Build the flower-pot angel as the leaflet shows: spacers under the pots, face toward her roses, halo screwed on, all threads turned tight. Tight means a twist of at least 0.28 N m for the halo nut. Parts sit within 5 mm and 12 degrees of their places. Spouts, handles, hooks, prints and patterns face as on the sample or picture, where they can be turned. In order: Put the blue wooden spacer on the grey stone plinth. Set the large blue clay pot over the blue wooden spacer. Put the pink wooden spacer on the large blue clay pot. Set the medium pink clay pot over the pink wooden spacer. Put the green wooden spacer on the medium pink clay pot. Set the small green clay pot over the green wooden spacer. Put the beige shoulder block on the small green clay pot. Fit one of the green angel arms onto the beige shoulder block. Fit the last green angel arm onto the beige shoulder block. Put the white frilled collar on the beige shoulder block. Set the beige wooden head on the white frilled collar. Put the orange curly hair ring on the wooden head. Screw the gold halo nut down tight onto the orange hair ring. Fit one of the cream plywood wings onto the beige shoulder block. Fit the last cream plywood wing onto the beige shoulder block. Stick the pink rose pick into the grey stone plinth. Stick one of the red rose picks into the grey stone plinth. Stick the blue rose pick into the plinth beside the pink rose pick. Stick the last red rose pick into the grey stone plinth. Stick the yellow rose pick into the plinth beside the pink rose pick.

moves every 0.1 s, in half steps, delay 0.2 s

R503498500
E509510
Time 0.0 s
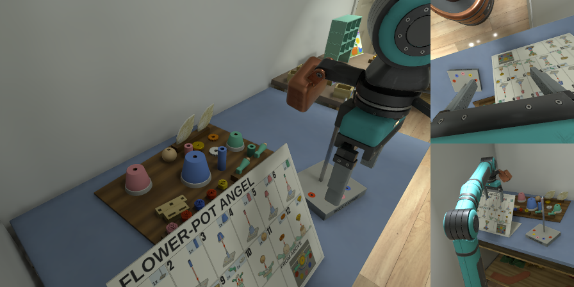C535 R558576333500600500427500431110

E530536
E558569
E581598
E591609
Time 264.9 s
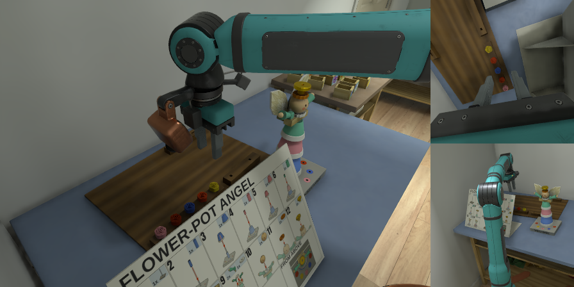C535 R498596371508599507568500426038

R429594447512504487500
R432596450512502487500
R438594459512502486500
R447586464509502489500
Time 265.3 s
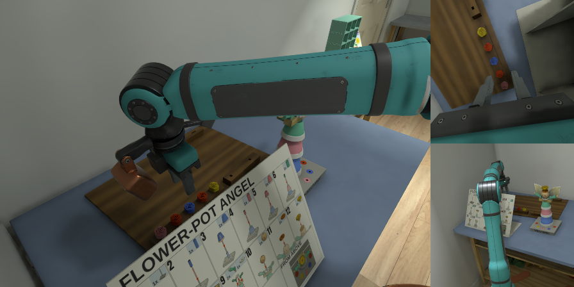C535 R483614360518597516566500425038

R460566473507502492500
R472546481505500494500
R485524490
hold
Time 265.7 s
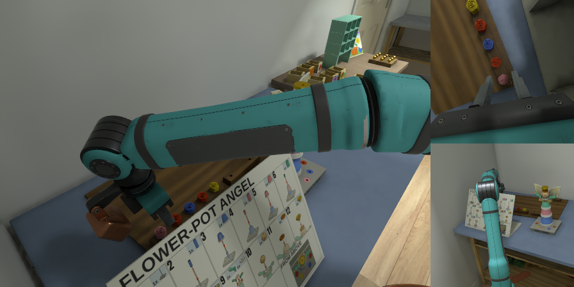C535 R475628354524595520565500424038

hold
hold
hold
hold
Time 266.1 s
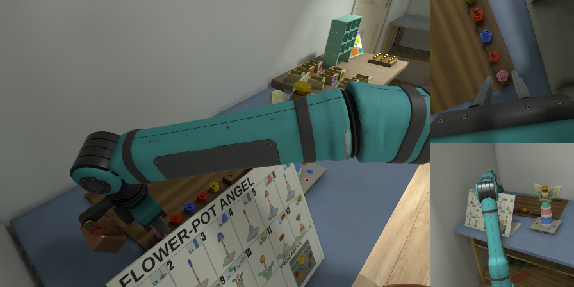C535 R474629354525595521565500424038

hold
hold
R504494501
hold
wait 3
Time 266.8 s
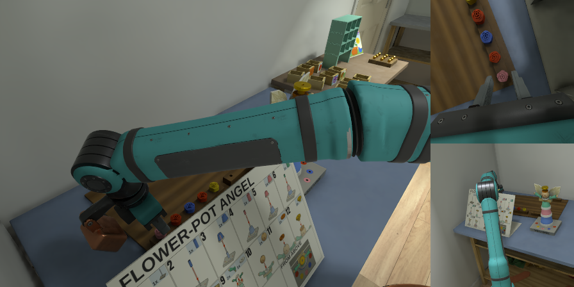C535 R474629354525595521565500424038

R500510500
R497522500
R497532500
R500534500
R503528500
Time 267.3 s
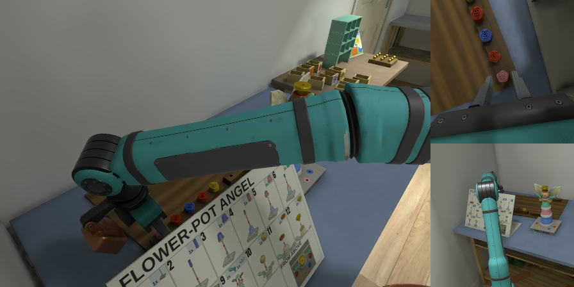C535 R473633354525595521565500424038

R503524500
hold
hold
R503498500
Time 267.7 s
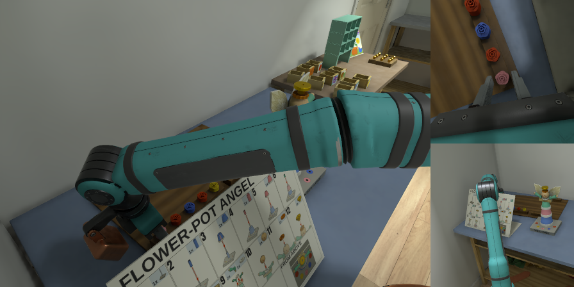C535 R474638354525595521565500424038

R503498500500502500494
hold
hold
R503496500500500500494
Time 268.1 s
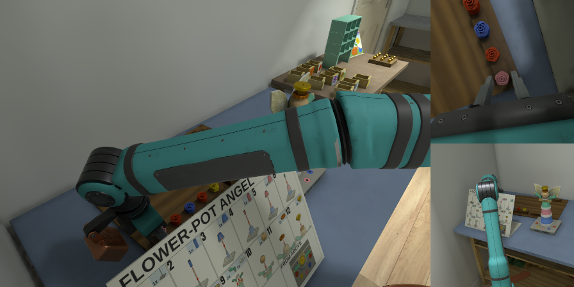C535 R474638354525595521565500424032

hold
R503496500499500502494
hold
hold
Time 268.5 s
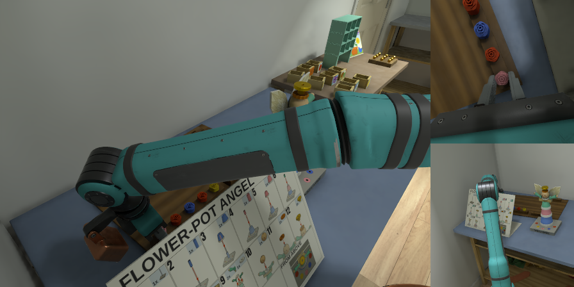C535 R474638354525595521565500424025

hold
R503496500502500501494
hold
hold
hold
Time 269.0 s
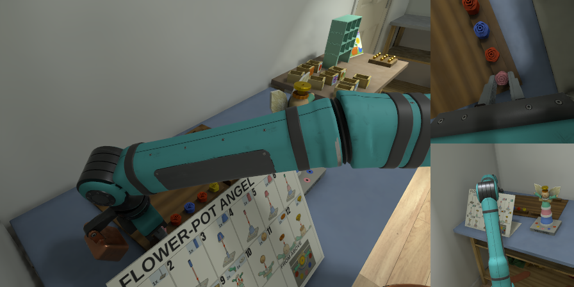C535 R474638354524595521565500424024

R500480500
R500462500
R503444500
R510438501500498500500
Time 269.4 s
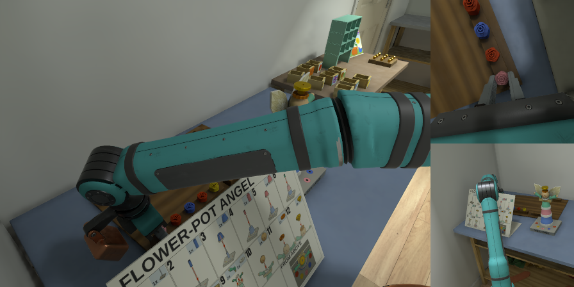C535 R474634354524595521565500424024

R526432504500496500500
R542422507500492500500
R562410508500490500500
R574398510500488500500
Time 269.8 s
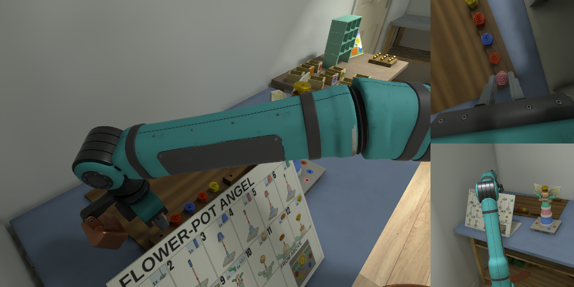C535 R478622355524595521567500426024

R581392512500488500500
R582390512500488500500
R582390511501486499500
R583390511501486499500
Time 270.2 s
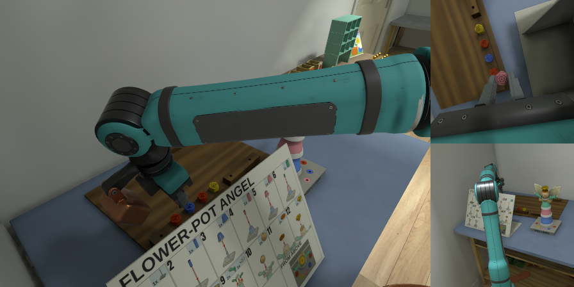C535 R491604357522595523572500431024

R586392513501486499500
R590396514500486500500
R597406515500484500500
R605416515500480500500
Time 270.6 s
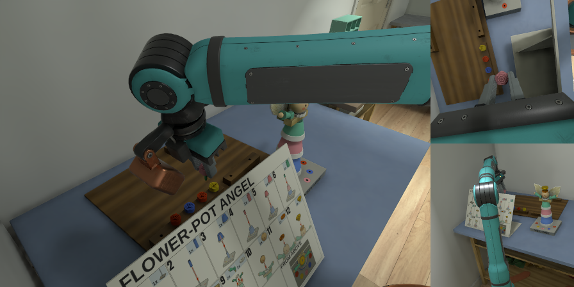C535 R506586359520595525578500438024

R615430518500478500500
R623446520499476498500
R629466520499474498500
R632484520500472500500
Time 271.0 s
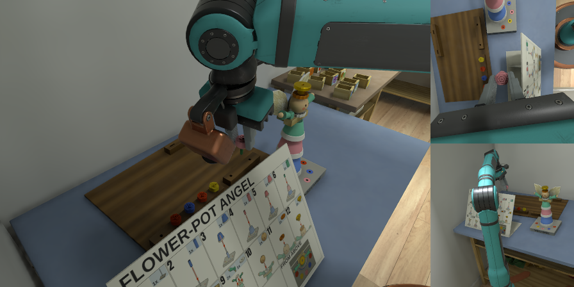C535 R526574362516595527586500449024

R632504522500470500500
R629518524500468500500
R623536530500466500500
R615550537500464500500
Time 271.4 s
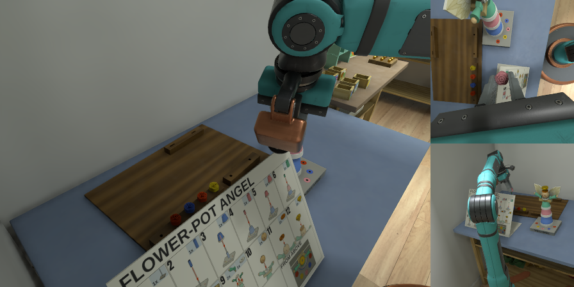C535 R546575366511595529593500464024

R602566547500462500500
R585578556500458500500
R566590564502458500500
R550598568502456500500
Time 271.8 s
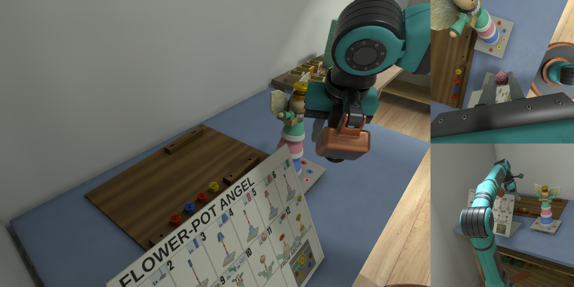C535 R566588375503595531599500490024

R535604572502458500500
R522606574500458500500
R515608573500460500500
R511606574500460500500
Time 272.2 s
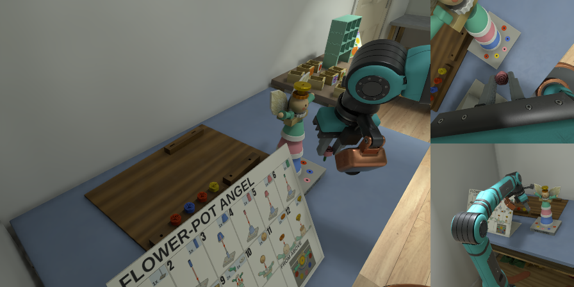C535 R572606388495595531599500516024

R511600569502462500500
R509592562502466500500
R505576550502474501500
R502560535500482500500
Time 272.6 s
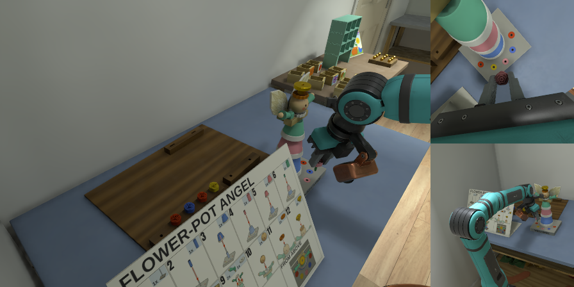C535 R574624399488595529593500537024

R499544523
R498534514
R498520508
hold
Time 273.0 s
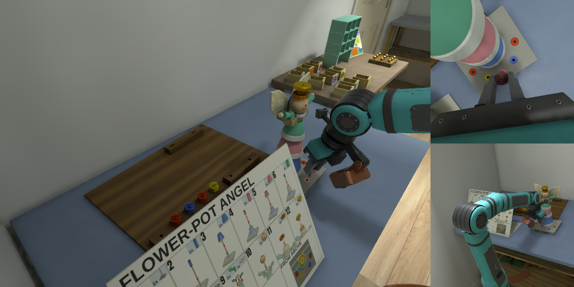C535 R573632404487595528590500543024

hold
R501498498
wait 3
R501498498
R501500498
hold
hold
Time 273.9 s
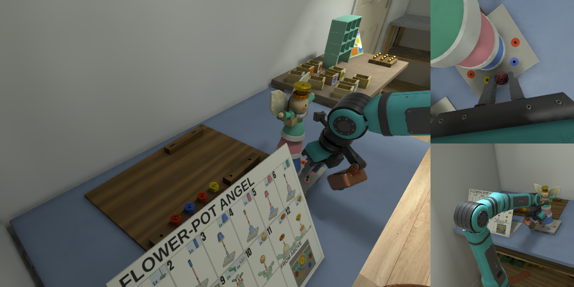C535 R573633404487595528590500543024

R501498498
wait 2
R501502498
R501508498503500499500
R501514498
R501516498
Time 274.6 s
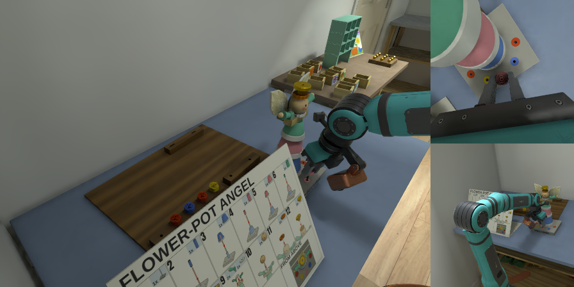C535 R573634404487595528590500543024

R501516498
R500516500
R501516498
R501516498
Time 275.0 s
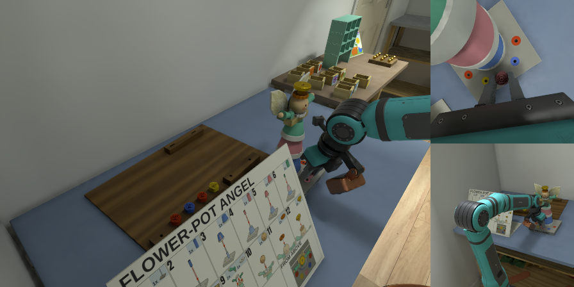C535 R573637404487595530590499543024

hold
R501504498
hold
hold
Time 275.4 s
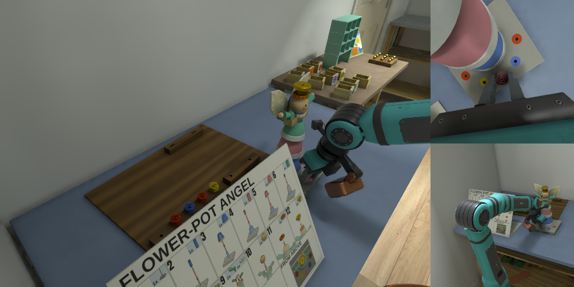C535 R573639404487595530590499543024

R501502498500500500510
R501502498500500500507
hold
hold
R503490499
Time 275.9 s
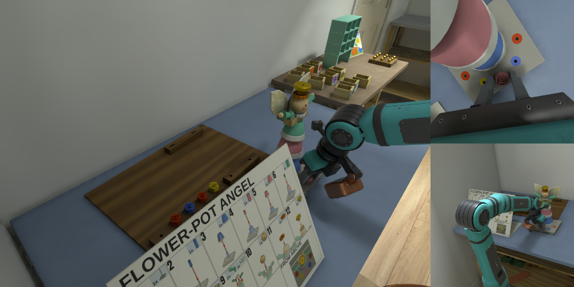C535 R573640404487595530590499543031

R503476499
R502460496
R502448490
R502436481
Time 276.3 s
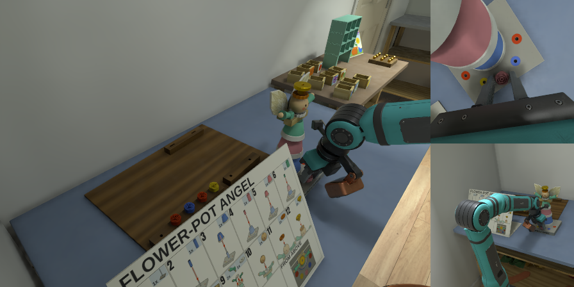C535 R573637404487595530590499543031

R501422470
R496406461
R492390452
R492382447
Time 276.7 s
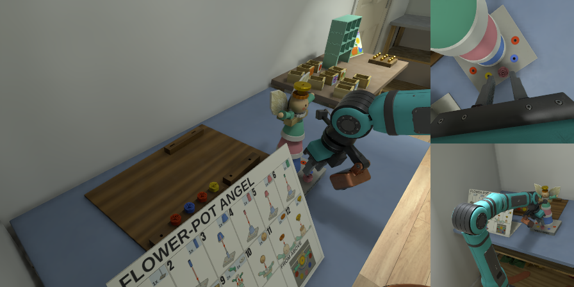C535 R573624399487595530590499543031

R491376445
R489376444500498500503
R483376443497500501500
R472382442495500497500
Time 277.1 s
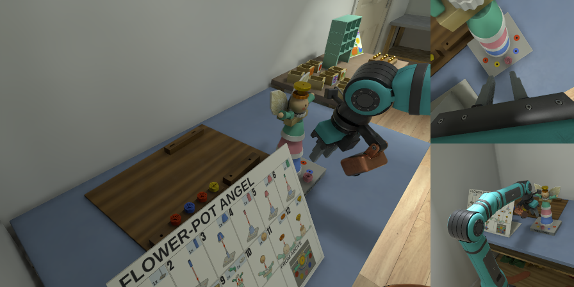C535 R571603390487595530590499543034

R455390441489500495500
R432408442482498491500
R409430444473498487500
R390458452467498485500
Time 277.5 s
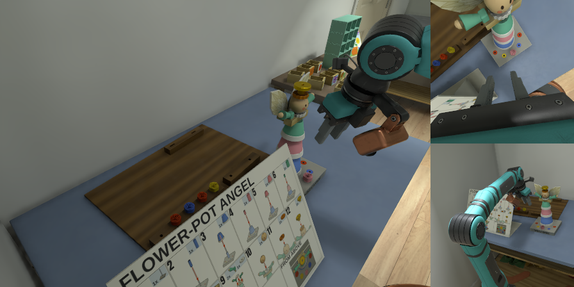C535 R564584380489596525590499543034

R378484459462498482500
R372506467460498483500
R371522473458498482500
R374532476460498482500
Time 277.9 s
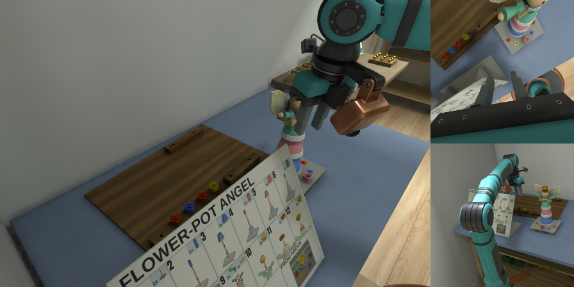C535 R547578373498600508590498544034

R377542479459498480500
R380550480459498479500
R384558482458498481500
R390566482460498482500
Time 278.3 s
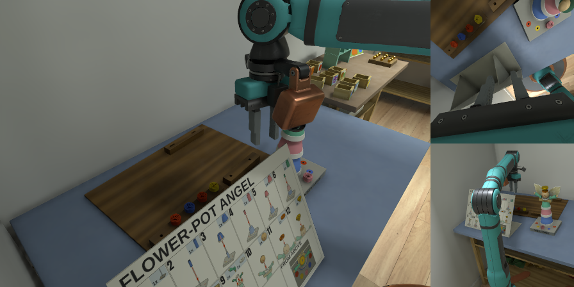C535 R525584369510598483589499545034

R398574484462498483500
R406584485462498482500
R413592488462500482500
R422598490464500483500
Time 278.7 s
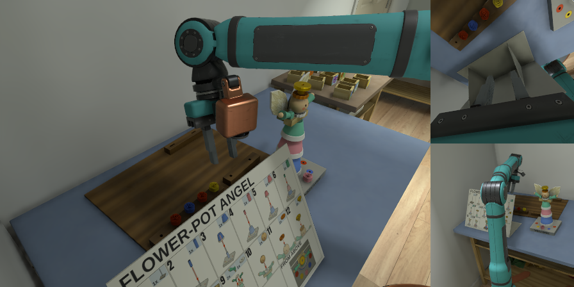C535 R505596366522590461588499547034

R427602493466500482500
R436600493470498484500
R442592494472498485500
R453576495476498489500
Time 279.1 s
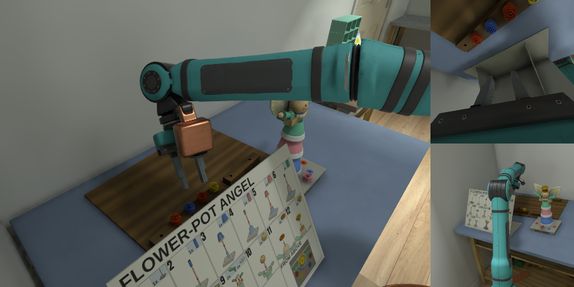C535 R491613364531576443588499547034

R465558497481500492500
R479536497489500496500
hold
R498502499498500499500
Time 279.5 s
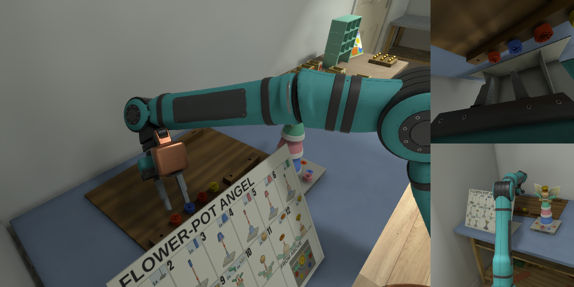C535 R482628363537565433588500548034

hold
hold
hold
hold
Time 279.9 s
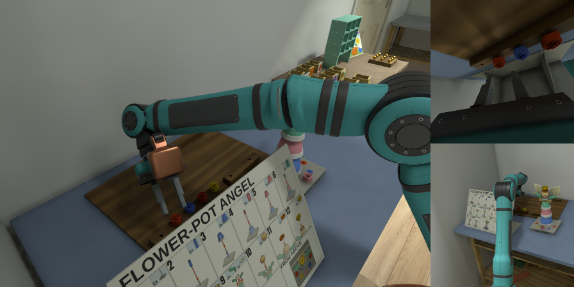C535 R482628363537564433588500548034

R504496500
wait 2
R502508501
R499522502
R499534502
R499536502
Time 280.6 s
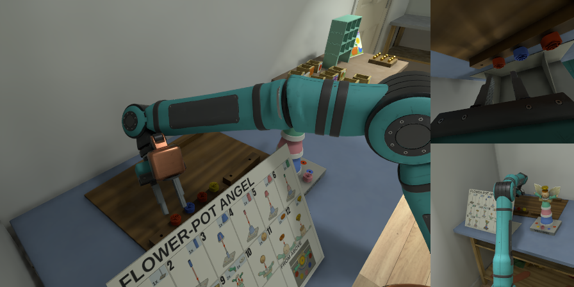C535 R482631363537564433588500548034

R502530501
R503522499
R503512499
hold
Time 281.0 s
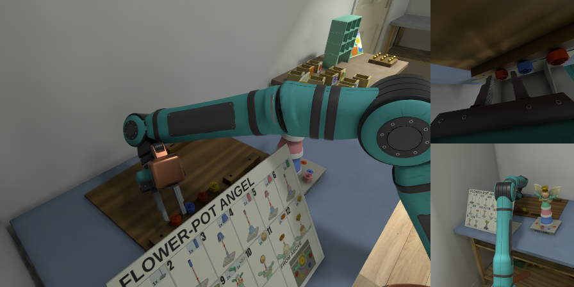C535 R481636364537564433588500548034

hold
R503498499500500500494
hold
hold
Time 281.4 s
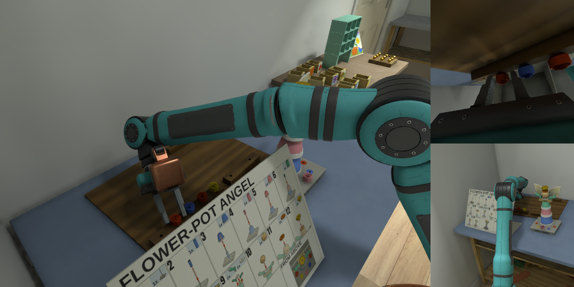C535 R481637363537564433588500548028

R502496501499500502494
hold
R502496501500500500494
hold
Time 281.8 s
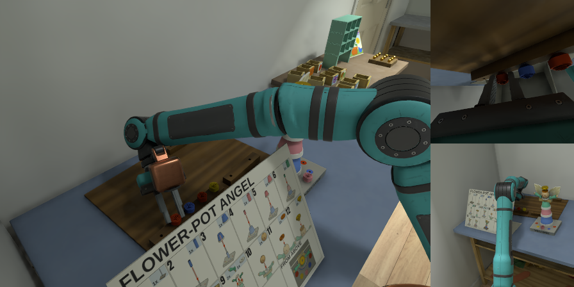C535 R481637364537564433588500548025

R503498499500500500494
hold
hold
hold
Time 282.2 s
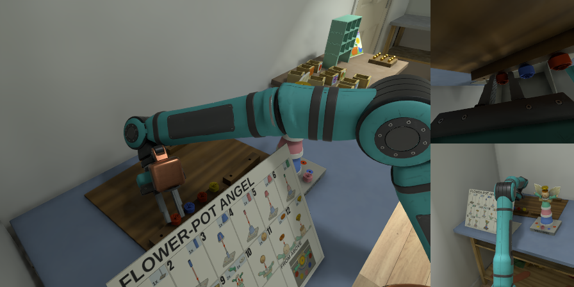C535 R481637363537564433588500548024

R503478499
R503460499
R503442499500502500500
R508436498500504500500
R521428491500512500500
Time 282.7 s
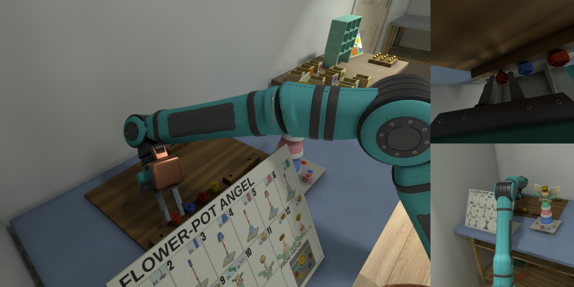C535 R481633363537564433588500548024

R537418486500522500500
R552402477500532500500
R561390473499538502500
R565384473499542502500
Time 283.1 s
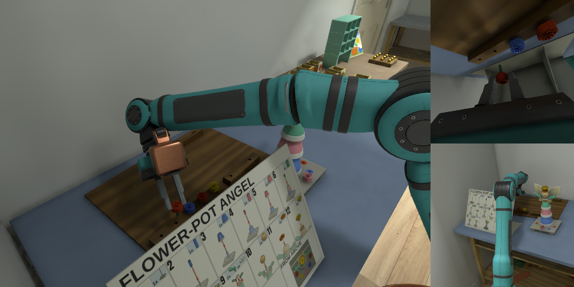C535 R485621362531564430591500540024

R566382474499542502500
R567382475500542500500
R566382474500542500500
R568382475500542500500
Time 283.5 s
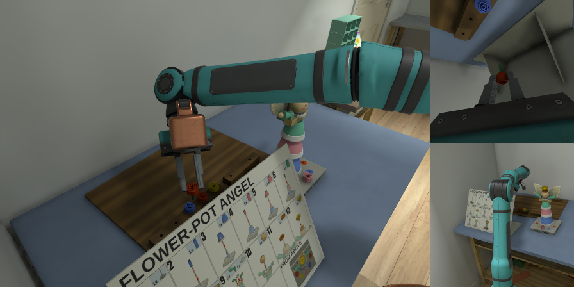C535 R497599356510564424599500513024

R568384475500542500500
R574392478500544500500
R581404483500546500500
R592424492498548502500
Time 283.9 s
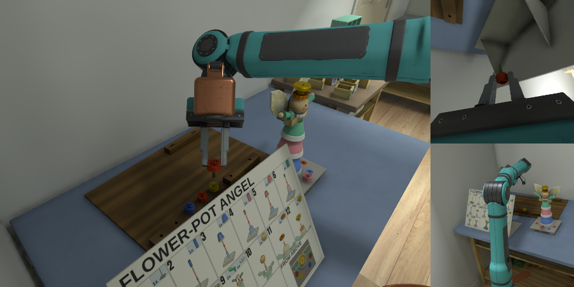C535 R507581353493564424600500491024

R600444498498548502500
R608472507500546500500
R615496513502546499500
R619524521502544499500
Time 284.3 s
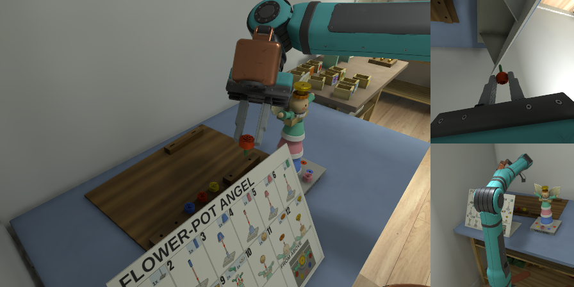C535 R526568352468563429591500459024

R619542528502542499500
R616558531502540499500
R614564532502538499500
R613566532502538499500
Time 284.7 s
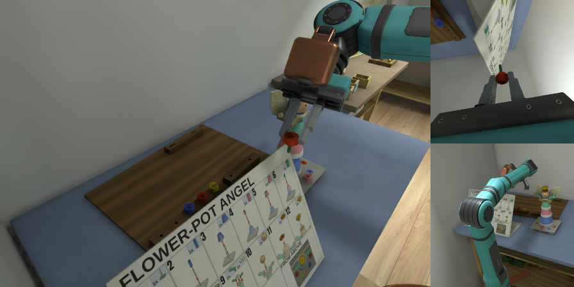C535 R544573355453563438580500439024

R612566533501536499500
R612568537501536499500
R611570540501536498500
R607572548501536498500
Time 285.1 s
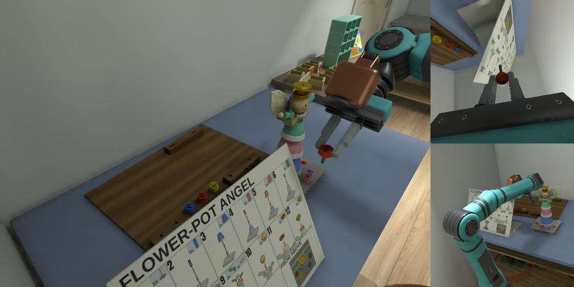C535 R566586362439563452561500421024

R598576558501534498500
R582578576501532498500
R564580591501530498500
R540578606502526496500
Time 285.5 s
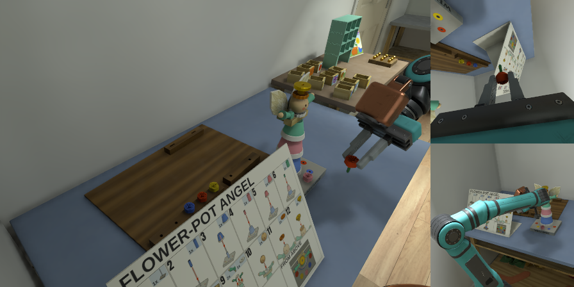C535 R583599372430563466543500410024

R521576615501520498500
R499570621501514498500
R484564626501510498500
R475560624503510499500
